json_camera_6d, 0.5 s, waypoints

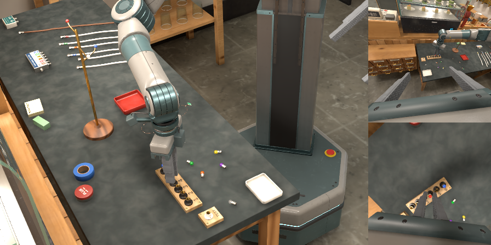R -34 143 1485, 8 77 64, 27 -63 73, 19. L 375 -148 1224, -67 62 40, -37 -75 55, 128. Camera 1898, -8 -77 -64
{"right": {"position": [-0.034, 0.143, 1.485], "rotation": [-0.961, -0.115, 0.252, 0.266, -0.632, 0.728], "gripper": 0.019}, "left": {"position": [0.375, -0.148, 1.224], "rotation": [-0.640, -0.220, -0.736, -0.369, -0.752, 0.546], "gripper": 0.128}}

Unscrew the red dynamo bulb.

{"right": {"position": [-0.032, 0.143, 1.486], "rotation": [-0.064, -0.637, 0.768, 0.995, -0.098, 0.002], "gripper": 0.019}, "left": {"position": [0.376, -0.148, 1.224], "rotation": [-0.640, -0.221, -0.736, -0.369, -0.752, 0.547], "gripper": 0.128}}
